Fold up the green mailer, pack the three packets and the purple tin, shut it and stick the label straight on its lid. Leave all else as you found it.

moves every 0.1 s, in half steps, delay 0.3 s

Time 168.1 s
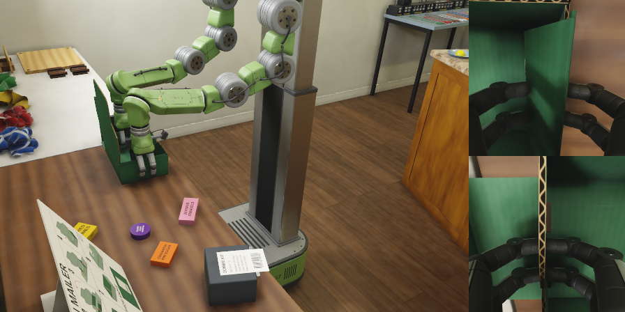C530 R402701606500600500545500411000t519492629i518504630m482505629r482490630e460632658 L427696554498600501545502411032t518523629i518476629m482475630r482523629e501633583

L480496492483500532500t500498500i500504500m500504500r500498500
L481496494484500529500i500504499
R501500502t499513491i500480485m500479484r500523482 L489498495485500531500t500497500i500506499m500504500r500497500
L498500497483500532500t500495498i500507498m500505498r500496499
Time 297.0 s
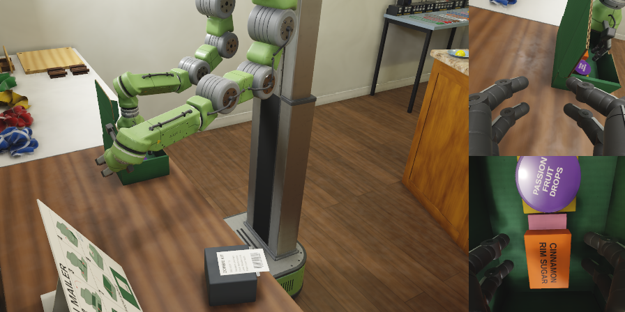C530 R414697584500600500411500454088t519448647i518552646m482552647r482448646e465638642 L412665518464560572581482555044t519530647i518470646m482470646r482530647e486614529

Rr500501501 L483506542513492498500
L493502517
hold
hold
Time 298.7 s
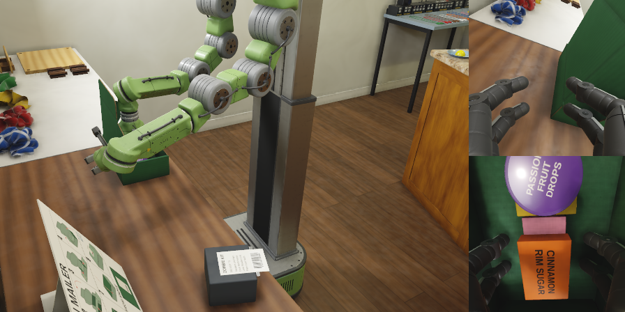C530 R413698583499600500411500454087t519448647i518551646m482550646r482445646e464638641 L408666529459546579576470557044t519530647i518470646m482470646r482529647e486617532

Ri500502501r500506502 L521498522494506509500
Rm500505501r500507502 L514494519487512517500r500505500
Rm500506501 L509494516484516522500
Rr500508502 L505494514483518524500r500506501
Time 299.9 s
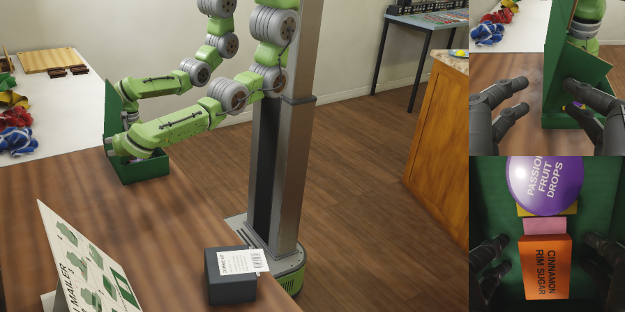C530 R414698583499600500411499454087t519449646i518552647m482550647r482446646e464638641 L415662543459545579589501546044t518531646i518470646m482470646r482531646e496622545

L468484518511498505500t501499500
Rr500510503 L471488514508498504500t501501500i500502500m500502500r500497500
L480494510507500503500t500500499i500504500m500505500r500495500
L491498504t500499499r500495500
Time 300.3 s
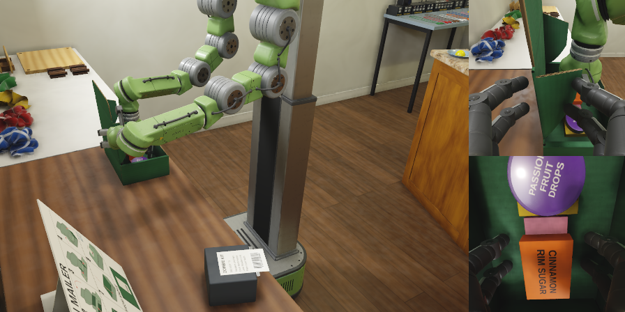C530 R414698583499600501411500454089t519448647i518553646m482551647r482447646e464638641 L409657548457537583589501546050t518536647i518470646m482470646r482530647e493622546

Ri500501501m500508499r500511502 L497502502t500499499i500504500m500505500r500500499
L500502503i500504500m500505500r500501500
Rm500508499 L498502504i500504500m500504500
Rm500498500r500512502 L497502502i500504500m500505500e510544507
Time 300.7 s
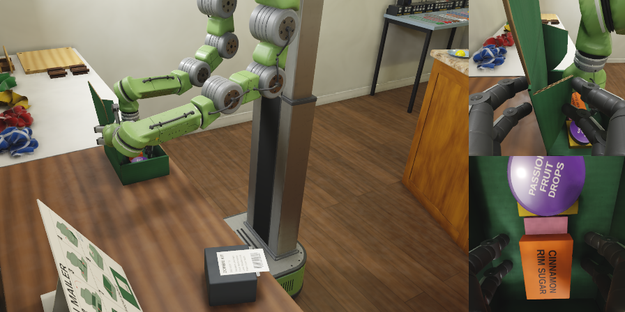C530 R414698583499600501411500454089t519448647i518553647m482552647r482447647e464638641 L407656550457534584589500545046t519536646i518474646m482474646r482527647e492622545

Rm500494500 L497502502i500504500m500504500
L500502503i500504500m500504500
Rm500496500r500513502 Li500504500m500504500e511544509
L498502504i500499500m500504500
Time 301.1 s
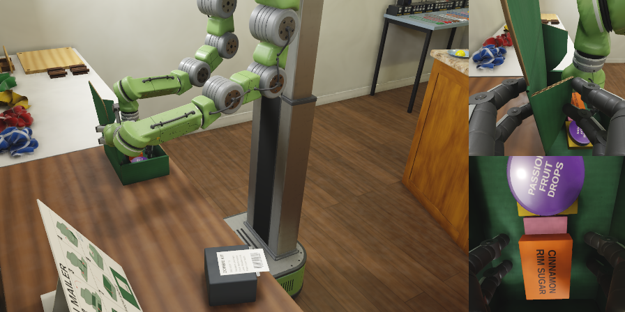C530 R414698583500600500411500454088t519448647i518552647m482556646r482446646e464638641 L408656551457534584589500546041t519536646i518479646m482480646r482529647e493622546

L498502504m500504500
Ri500501501r500514503 Li500501500m500501500r500498500e510544507
Lt500489499i500516495m500514494r500483496e507544507
Lt500478495i500530487m500528486r500469489e507544507
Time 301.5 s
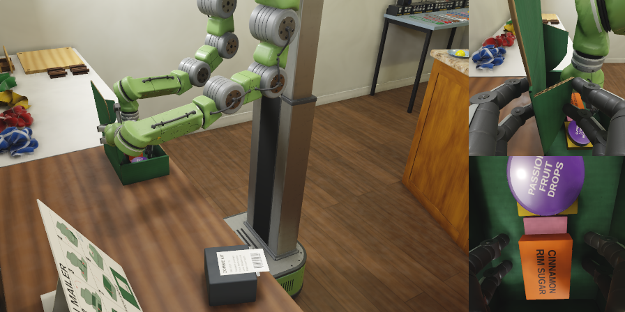C530 R414698583500600500411500454088t519448647i518552647m482552646r482446646e464638641 L408656551457534584589500546041t519536646i518480646m482484647r482529647e493622547

Rr500515502 Lt500473492i500534481m500535479r500463483e509544506
L497502500500500497500i500524485m500527483r500471485
L498508497507500485500t500484494i500522488m500528484r500469484
Rr500516502 L498512497512498476500
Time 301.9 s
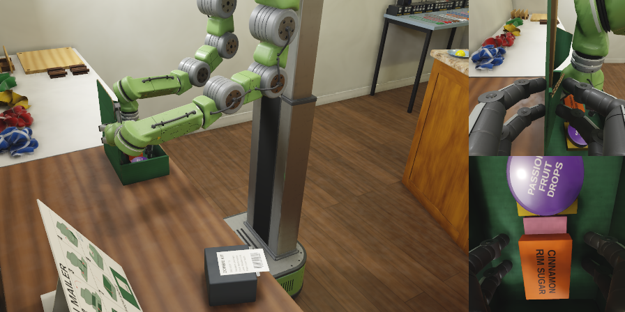C530 R414698583500600500411500454088t519448647i518552647m482552646r482446646e464638641 L408657552457534584589500546004t519519643i518499639m482497641r482515643e493623547

L498514497509498481500t500486495i500518491m500526485r500473487
Lt500482493i500520488m500530481r500471484e502544499
Rr500516502 Lt500481492m500530480
Ri500500501 Le507548503
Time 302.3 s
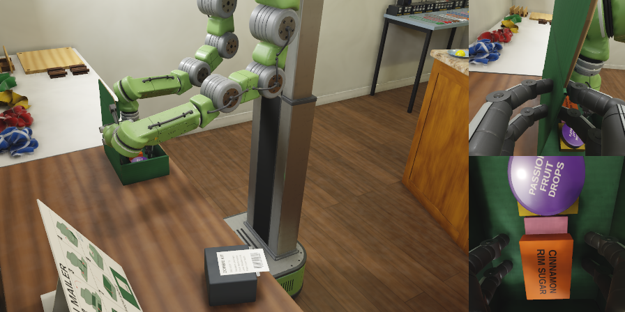C530 R414698584500600500411500454089t519448647i518553647m482552646r482447646e464638641 L408657551460533585588488546003t518520644i518501640m482497643r482513644e491620545

Li500519487
Ri500499500r500516502
R504532505
R504510505
R504482505i500498501m500499501r500516502
R501442504
R502408506t500502500i500497500m500496500r500505499
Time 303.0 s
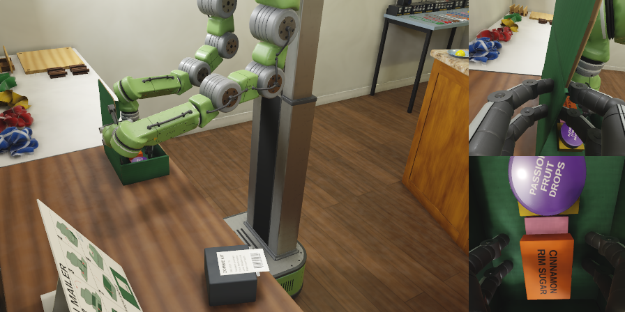C530 R414698584500600500411500454090t519448647i518554646m482553646r482448647e464638641 L408657551460534585588488546003t518520644i518502641m482497643r482513644e491620545

R510402520491500501500t500508500i500492500m500491500
R515406534483500500500t500512500i500489500m500488500r500504499
R514412544477498499500t500511500i500488500m500488500r500506499
R513418545472498498500t500508500i500488500m500488500 L505512504500500497500
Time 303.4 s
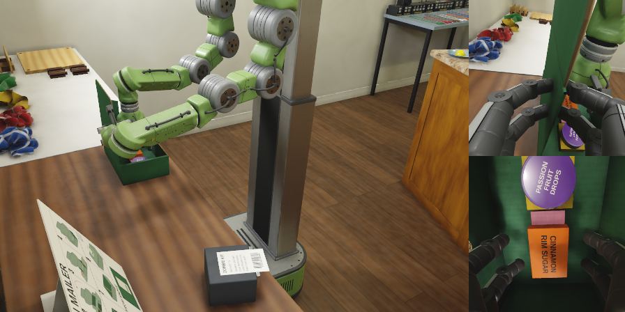C530 R414685585500600499411499454086t519449647i518551647m482550647r482463648e466633644 L407657551460533585588487546002t518520644i518502641m482497643r482514644e491620545

R506428533468498493500t500510500i500488500m500488500r500505500
R497436520469496488500t500502500i500497500m500497500r500504500
R491438511468494486500t500512498i500484497m500484497r500519496
R490438507466494487500t500504500i500496500m500496500r500502500
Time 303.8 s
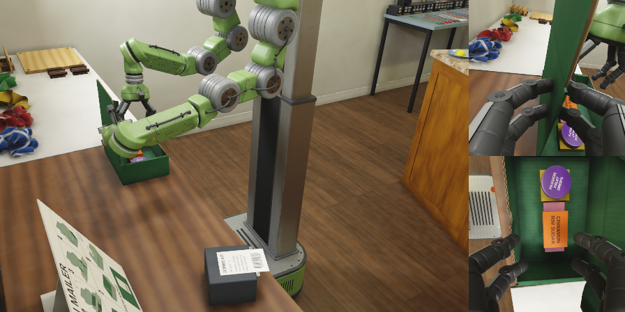C530 R417666593499598479412490454058t519463647i518536647m482535647r482468646e473629655 L407657551461533586588487545002t518520644i518502641m482497643r482514644e490620545

R490440507468494486500t500504500i500498500
R490440507468496486500
R489440505466496487500
R488442501467494489500
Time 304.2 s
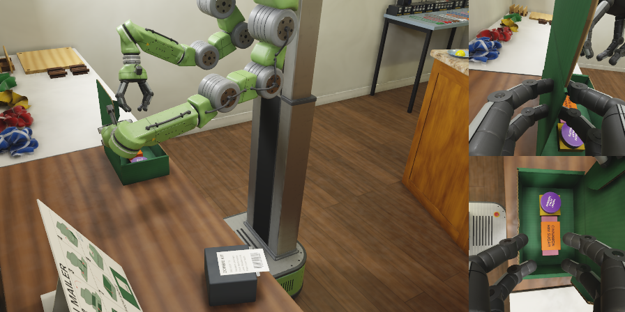C530 R416652594509589456412486454039t519471646i518526646m482525646r482478646e472625657 L407657551461533586588487546002t518520644i518502641m482497643r482514644e490620545

R480438490473496487500
R474434477479498485500
R463430462485498486500
R457432450491498487500
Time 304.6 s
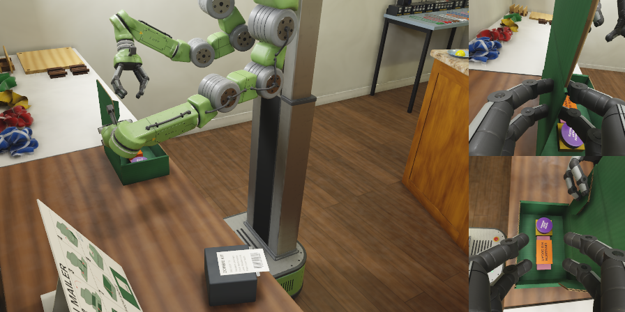C530 R414640594518577438413483454041t519472646i518528646m482527647r482473647e469624658 L407657551461533586588487546002t518520644i518502641m482497643r482514644e490620545

R452438441495498486500
R450448435496500488500
R447466427499502491500
R444486419503502493500
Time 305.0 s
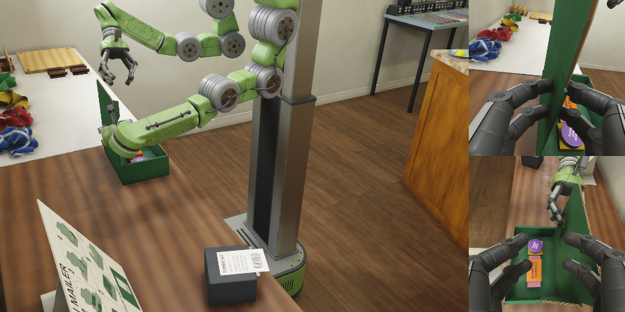C530 R406625587527567431412488454041t519472646i518528646m482527647r482473647e455616654 L407657551461533586588487546002t518520644i518502641m482497643r482514644e491620545

R444498415504502492500
R449508419503502493500
R466534443
R487556475501504502500
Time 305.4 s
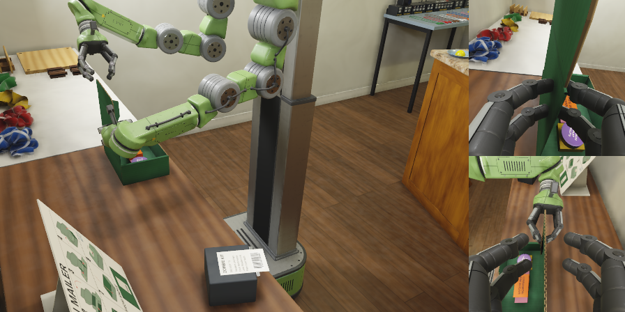C530 R393617569534564431412497453041t519472646i518528646m482527647r482472647e435604640 L407657551460533586588487546002t518520644i518502641m482497643r482514644e491620545

R514544502501504502500
R533518515
R540504521
R541508522 Li500518488m500530479
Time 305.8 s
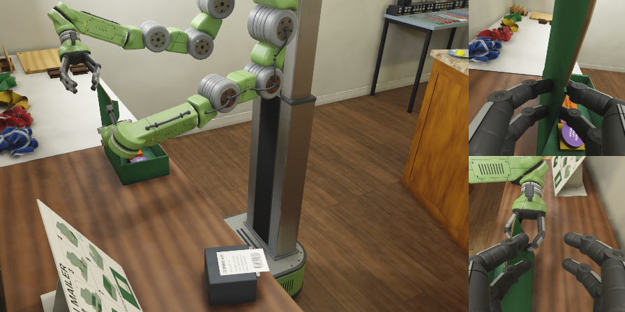C530 R387623559536564432412500453041t519472646i518528646m482527647r482472647e430605636 L407657551461533586588487546002t518520644i518502641m482497643r482514644e491620545

R540514521499500498500
R536520519r500495500
R531530515499498498500r500494501
R525538511r500492501
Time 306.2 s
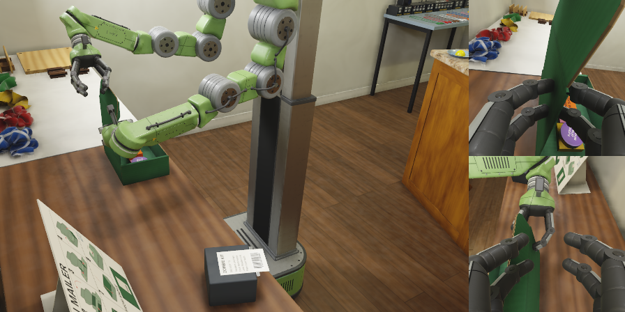C530 R396626563535564431411499454041t519472646i518528646m482527647r482476646e440611641 L408657551461533586588487545002t518521644i518502640m482497643r482514644e491620545

R519542509
R512540506r500494501
R508536504r500495501
R504530502 L501512502499500498500t500483494i499514492m499527482r499473486
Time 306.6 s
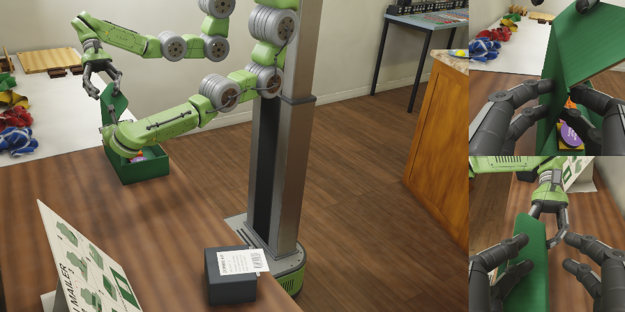C530 R402632566535563431411499454041t519472646i518528646m482527647r482473646e445616644 L407657551461533586588488545002t518521644i518502640m482497643r482514644e491620545

L504510502496500505500t500487496i499509495m499523486r499478490
L506508501493498510500t500491497i499506497m499516491r499484493
R500508500r500498501 L510506500489498513500t500497499i500503498m500506497r500494498
L514506499488500511500t500501500i500501499m500499500r500499500
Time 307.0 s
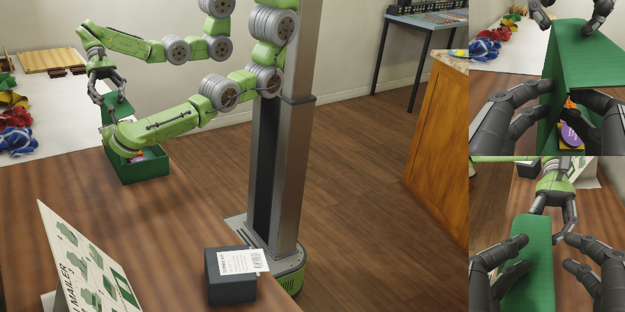C530 R404637567536563431411500454041t519472646i518528646m482527647r482471646e447619644 L407657551461534586589489545003t518521644i518502641m482498643r482514644e491621545

Rr500501501 L520510493491500504500t500502500i500501499r500500499
Rr500504500 L524514485493500500500t500502500i500500499m500499500r500500499
Rr500506500 L524512482493500497500t500502500i500500499m500499499r500501499
Rr500507499 L523512484493500497500t500502500i500500499m500499499r500501500
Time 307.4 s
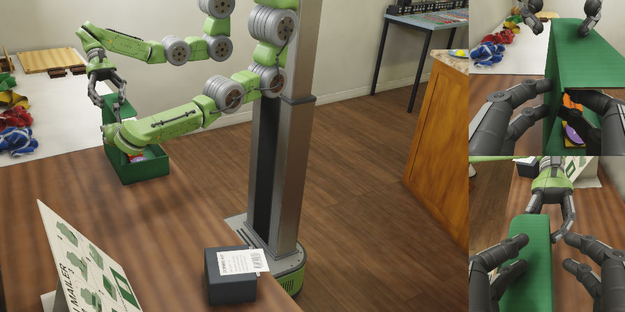C530 R404638567536563431411500454041t519472646i518528646m482527647r482466647e447619644 L409657551457536583589500546006t518521644i518499642m482496643r482516645e495623548

Rr500508499 L520512480492500496500t500509500i500487501m500487500r500509501
Rr500508499 L518512480492500496500t500512501i500474502m500477501r500511501
R501514502501500502500r500507499 L515510479492500496500t500511502i500470503m500476502r500510502
R501524502r500506500 L514510475492502496500t500504501i500483503m500487502r500506501
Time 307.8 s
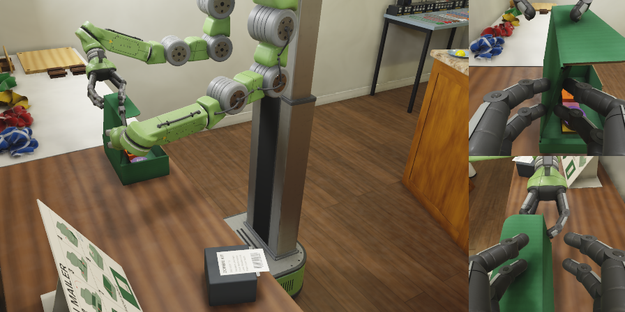C530 R403638567536563431411500454041t519472646i518528646m482527647r482467647e447619644 L413660548457540581589500546013t518526645i518496642m482492644r482517644e497623548

R502530503 L520516459493500497500t500499501i500495502m500497501r500504501
R501528502501500502500r500504500 L531522443496500498500t500496500
L541530441t500496500
Rr500502500 L547530446t500496500
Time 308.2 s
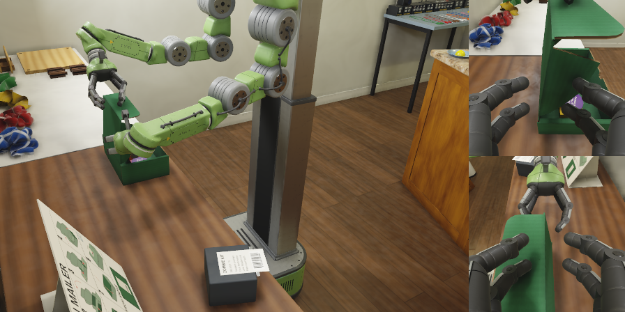C530 R404639567536563431411500454041t519472646i518528646m482527647r482472646e447619645 L417663542459546579589500546053t518538646i518469646m482469646r482528646e498622546

R500510503r500501500 L552530460501500502500t500496500
Rr500500501 L552528473505500504500
L544524483
Rr500499501 L532516487504500502500
